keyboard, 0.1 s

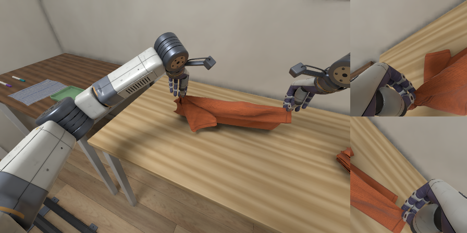R 400 330 420, -1 100 -1, 21 1 98, 0, tips 17 47 121, 21 60 127, 4 54 125, -12 50 122, -28 52 109. L 27 330 503, 0 100 0, -22 0 -98, 0, tips 19 -50 121, 22 -61 127, 5 -52 124, -12 -49 122, -28 -52 109. Base. Camera 511, 0 66 75, 100 0 0

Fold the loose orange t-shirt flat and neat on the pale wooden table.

R> r8 s4 L> a1 r8 s6
